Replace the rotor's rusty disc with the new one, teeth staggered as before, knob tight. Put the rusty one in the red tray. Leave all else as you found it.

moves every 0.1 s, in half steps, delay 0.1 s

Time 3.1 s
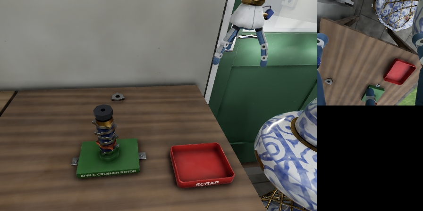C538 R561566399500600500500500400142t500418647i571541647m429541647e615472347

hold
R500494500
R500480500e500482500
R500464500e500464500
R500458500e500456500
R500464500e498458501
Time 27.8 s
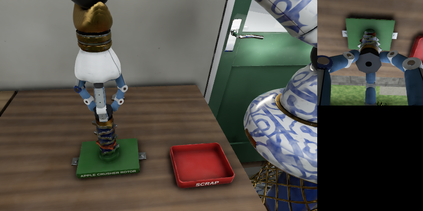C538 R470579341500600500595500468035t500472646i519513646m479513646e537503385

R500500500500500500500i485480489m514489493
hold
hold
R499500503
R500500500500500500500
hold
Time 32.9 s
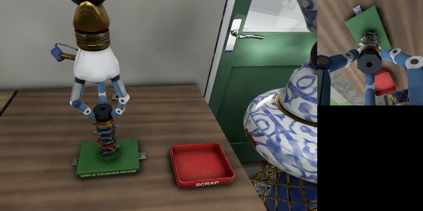C538 R469578342500600500573500569041t500471647i523514647m475515647e545490355

R503500501500490500500t500499500i495497500m499500500
R503500501500480500500t500507498i493495497m507496498
R500500500500462500500t500515495i487492493m514493494
R501500497502442499500t500518494i484490491m519490492
R502498499502416499500t500518493i482489490m520489491
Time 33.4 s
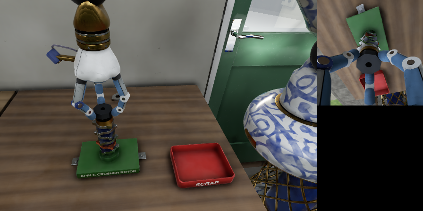C538 R469579342500600500555500583037t500472647i520512647m476514646e545490357

R503498501500394500500m518489491
R503498501500386500500m518488491e496502531
R503498501500384500500m517488491
R503498501500384500500
R503498503502384499500
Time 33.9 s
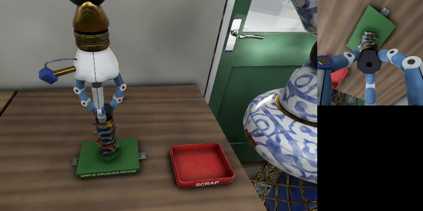C538 R469579341500600500458500591036t500473647i521511647m477514646e544491363

R503498503502384499500
R503498503500384500500
R504498505500386500500e495506532
R502498506501384502500
R502498506501384502500i480490490m516486492
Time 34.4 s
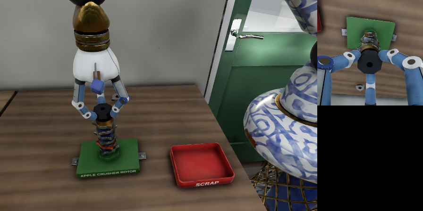C538 R469579341500600500400500503036t500473646i521512647m477515646e542492370

R502498506502384499500
R499498504502384499500
R499498504500384500500t500515494m517485491e493516528
R499498504501386502500
R498498505501384502500
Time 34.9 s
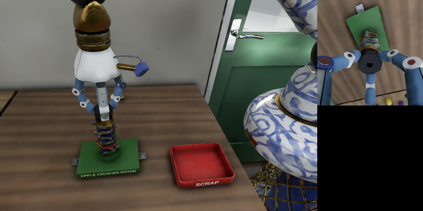C538 R470579341500600500453500412036t500474646i521513647m477514647e540496377

R497498503503384501500
R499498503503384501500e490520525
R499498503500384500500
R499498503500386500500
R498498501501386502500
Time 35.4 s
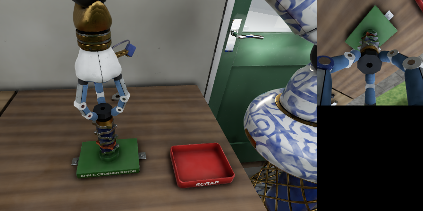C538 R470578342500600500558500418036t500474646i520513647m476514647e538501383

R498498501500392500500
R500498500500432500500
hold
hold
hold
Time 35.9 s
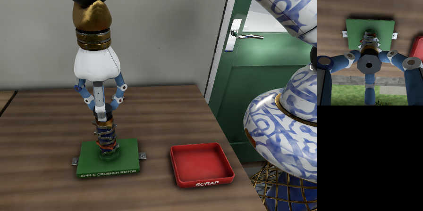C538 R470578342500600500595500467036t500473647i520512646m476513647e537503385

hold
R499498498500502500500t500512495i487492493m514489493
R499498498500504500500t500504499i495497498m505496498
R499498498500510500500t500499500i500501500m499500500
R499498498500518500500t500499500i501501500m499500500
R500500500500538500500t500499500i501501500m498500500
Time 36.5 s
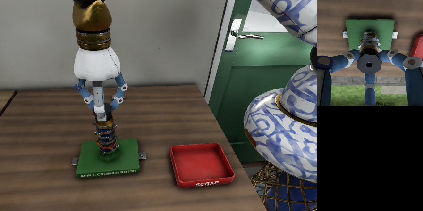C538 R470578342500600500592500462039t500472647i522513647m475514647e537502384

R500500500500560500500t500498500i501502500m498501500e502494495
R500500500500584500500t500495500i505504500m495503500
R500500500500604500500i506505499
R500498500500614500500m498502500
R500498500498616501500i503501500
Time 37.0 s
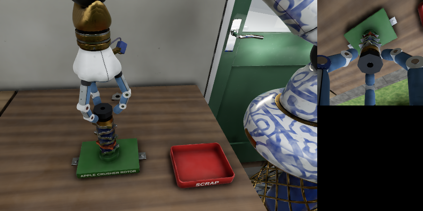C538 R470578341500600500542500409050t500467647i528517647m470517647e539498380

R500500500498616501500i501500500e506488483
R501500502499616498500
R500500500499616498500
R500498500500616500500
R500498500498616501500
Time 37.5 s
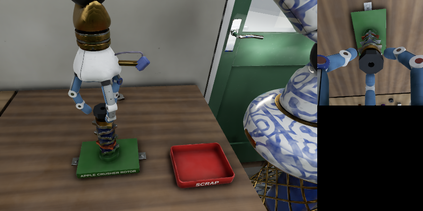C538 R469578341500600500436500423052t500467647i530517647m470517647e541495374

R500498500498616501500
R500500500500616500500e504490482
R500500500499616498500
R498500501500614500500
R500498500500614500500
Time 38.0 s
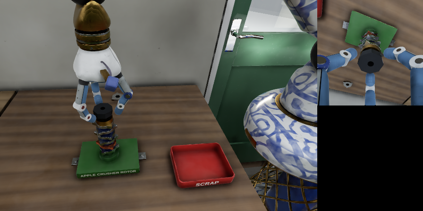C538 R469578342500600500403500523052t500467647i530517647m470517647e543492368

R500498500498616501500
R500500500498616501500
R500500500500616500500
R500500500500616500500
R500500500500616500500e504498482
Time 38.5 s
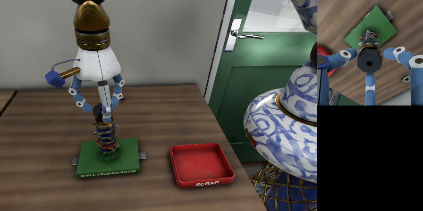C538 R469578342500600500478500598052t500467647i530517647m470517647e544490360

R500500500500616500500
R501500502500616500500
R500498500500606500500
R500498500500566500500
R500500500500522500500
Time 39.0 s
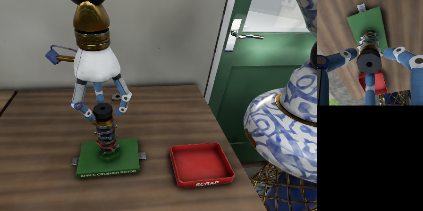C538 R469578342500600500573500569052t500467647i530517647m470517647e545490355

hold
hold
R500500500500498500500t500506500i496497500m505497500
R500500500500496500500
R500498500500494500500t500506500i496497500m505497500
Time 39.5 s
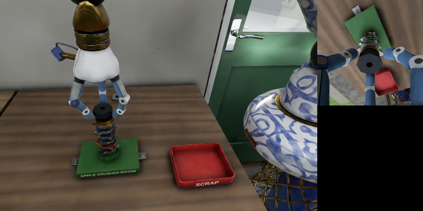C538 R469578342500600500575500566045t500471647i527516647m473516647e545490355

R500498500500494500500t500506500i496498500m505497500
R500500500500496500500t500501500i496498500m501499500
R501500502500496500500i496498500
R501500502500490500500i496498500
R500500500500480500500t500507498i496498498m507496497
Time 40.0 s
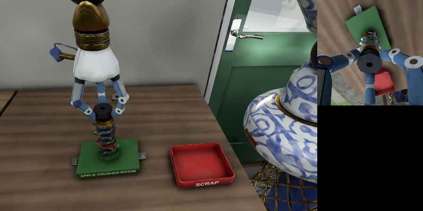C538 R469578342500600500570500571040t500472647i523513647m474515647e545490355

R500500500500462500500t500513495i490494495m514492494
R500500500500442500500t500514495i489492494m516491493
R502498499500418500500
R502498499500396500500e497500527
R502498499500388500500t500514495i487490494m516490493
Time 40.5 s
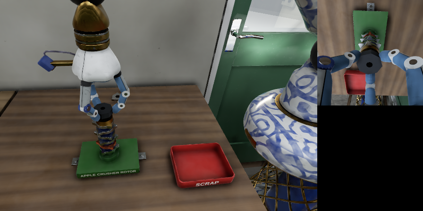C538 R469578342500600500512500599036t500474647i522513646m477514646e544490359

R501498502500388500500t500516494i485489493m517489492
R501498502500388500500t500517493i483488491m519488491
R503498501500386500500m518488491
R503498501501386502500e495506527
R501498502501388502500m517487491
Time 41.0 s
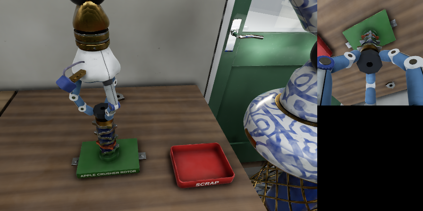C538 R469578341500600500418500557036t500474647i522513646m478514646e543491366

R501498502502388499500
R501498502502386499500
R501498502500386500500
R501498502500386500500e493510528
R501498502500388500500
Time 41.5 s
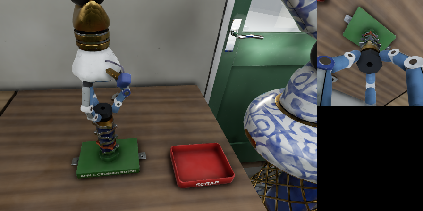C538 R469578341500600500411500454036t500474647i522513646m478514646e541494372

R501498502501388502500
R501498502501388502500
R501498502502386499500e493518526
R499498503502386499500
R499498503500388500500
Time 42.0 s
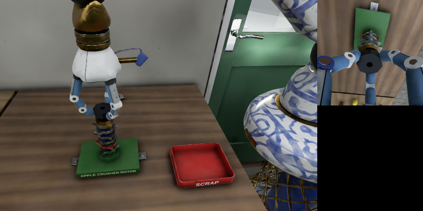C538 R470578341500600500500500400036t500474646i522513646m478514646e539498379

R500498500500388500500i484487491m517486491
R500498500501386502500
R500498500501386502500e494518524
R500498500500388500500
R498498501500388500500
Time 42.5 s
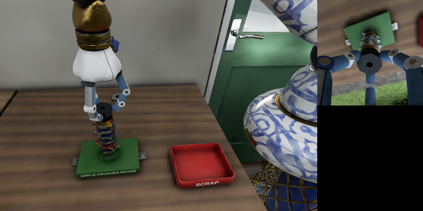C538 R470578341500600500588500453036t500474647i522513646m477514646e537503384

R500496500500394500500
R500492500500434500500
R499492498
R502494499500498500500t500515494i487488493m514487493
Rt500512496i490490495m510489495
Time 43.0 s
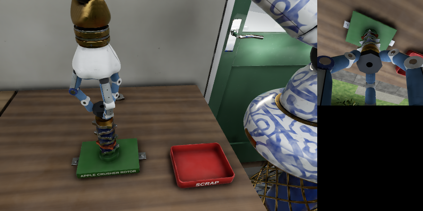C538 R469577341500600500600500502036t500474647i522512646m477514646e537504386

hold
Rt500514495
R500496500
R499480503
R496464508
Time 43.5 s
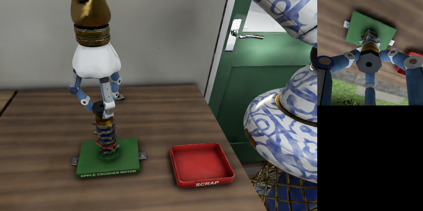C538 R469575341500600500600500502036t500473647i522512646m477513646e537503386

R492466520500508500500
R486476533500516500500
R479494546500526500500
R476510556500534500500e495516517
R475524554500536500500
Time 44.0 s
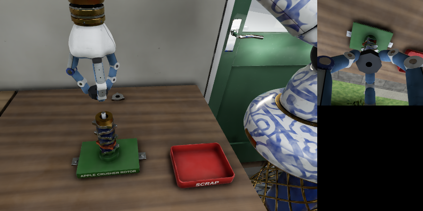C538 R465571351500600500599500483036t500473647i522512646m477513646e538504388

R477534549500536500500
R480542544500534500500
R483548540500534500500
R486552537501536502500
R486554533501536502500
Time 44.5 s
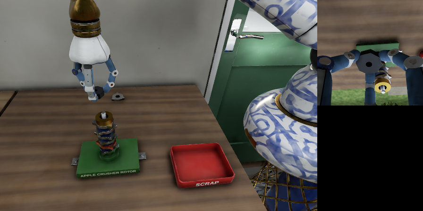C538 R459583363500600500587500451036t500473647i522512646m477513646e535510391

R486554533500536500500t500516494m511489495
R485554533500536500500i491491496m510489496
R484554531500534500500
R488554530500534500500i490490495m511489495
R486554531501536502500i491491495m510489495
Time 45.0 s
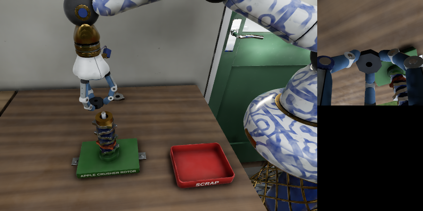C538 R455599372500600499565499424036t500473647i522512646m477513647e532518393

R488556530501536502500t500515494e488536507
R488558526500534500500t500516494i490490495m511488494e489540504
R490558521500528500500t500515494i491491496m510489495e490538502
R494552513503516501500t500516494i490490495m511489494
R496542508t500515494i491491495m510489495
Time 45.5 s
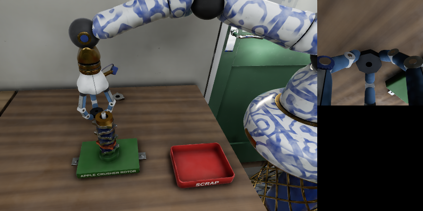C538 R453614379500600500542500409036t500473647i522512646m477513647e529528393

R499526503t500516494i490490495m511489494
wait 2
Rt500515494
hold
R500504500
R502508499
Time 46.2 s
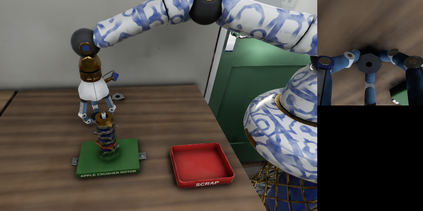C538 R452618379500600501542501409036t500473647i522512646m477513647e529530393

R502510499
R500510500
R500510500
R500498500t500517493i488488493m513487493
hold
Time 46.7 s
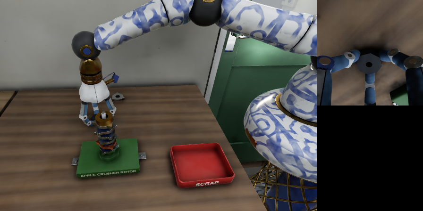C538 R453620379500600501542501409036t500473647i522512646m477513647e529531393

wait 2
R500500500
hold
Rt500511496i493493496m508492496
R500498500t500502500i499499500m501499500
Rt500499500i501500500m499500500
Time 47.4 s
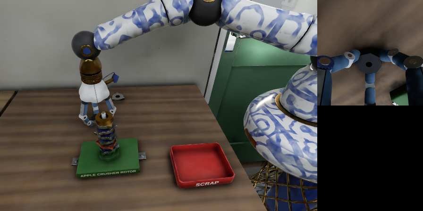C538 R453619379500600501542501409037t500473647i522512646m477513647e529531393

R500496500t500499500i501501500m499501500
Rt500498500i502501500m498501500
R500496500t500498500i502501500m498501500
R500488500t500493499i506504500m494503500
R500470500t500491499i509506500m492505499
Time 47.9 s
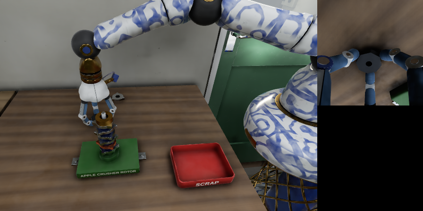C538 R453618379500600501542501409043t500469647i525514646m474515647e529530393

R503452497498504501500
R505440490498510501500m496503500
R508438482499518498500m498501500
R512442474499528498500
R515448471500534500500
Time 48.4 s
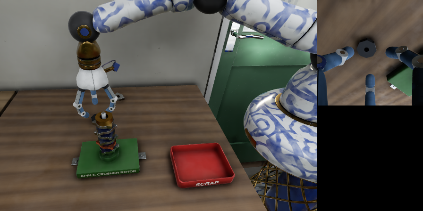C538 R454604376500600500532500405061t500461647i533519646m467519647e531520392

R514450469500536500500
R514450467499538498500
R514450467499536498500
R516450469499536498500
R516450469497536499500e513470489
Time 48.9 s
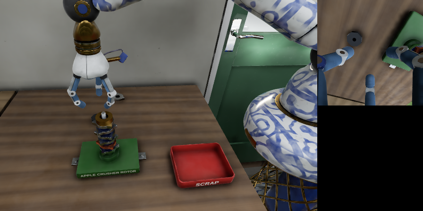C538 R458590367500600500497500400061t500461647i533519646m466519646e535508388

R515450467498536501500e514470491
R515452467499536498500
R517454464499536498500
R517460460500536500500
R521466454500536500500
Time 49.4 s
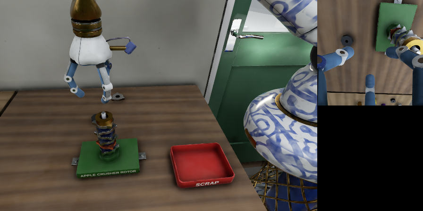C538 R462577358500600500463500407061t500461647i533519646m466519646e539500383

R522474449497536499500
R522486449497534499500
R521498452499530498500
R520514461500524500500
R512536474500512500500
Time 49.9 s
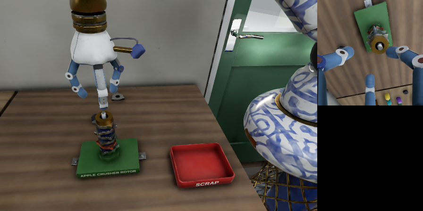C538 R468573344500600500435500424061t500461647i533519646m466519646e541494376

R504554488
R501566496
R500568500
R500568500
R500564500e482528509
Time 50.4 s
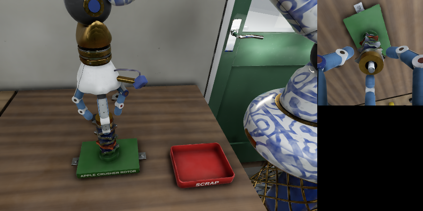C538 R469590342500600500433500426061t500461647i533519646m466519646e537500376

R500556500
R501540502
R500520500
hold
hold
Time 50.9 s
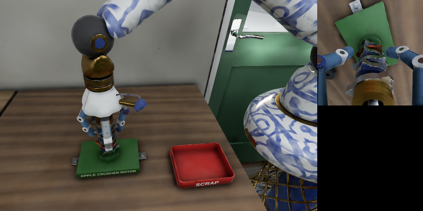C538 R469601342500600500433500426061t500461647i533519646m466519646e535504377

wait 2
Rt500504500i497498500m504498500
Rt500505500i496498500
Rt500505500m504498500
Rt500505500i496498500m504498500
Rt500505500i497498500m504498500
